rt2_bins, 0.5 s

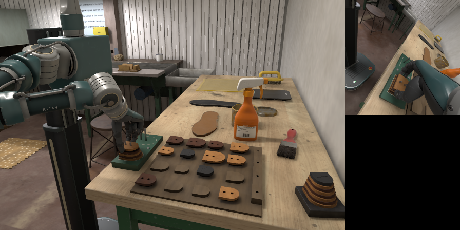R 333 -132 959, 0 0 -100, -14 99 0, 43, tips 15 17 124, 24 75 125, 6 75 125, -10 42 56, -22 42 51. Camera 781 -703 1314, -42 84 -35, 90 44 -3

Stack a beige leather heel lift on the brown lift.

0 128 128 127 128 128 128 141 128 117 129 129 133 129 128 133 130 128 128 128 128 128 128
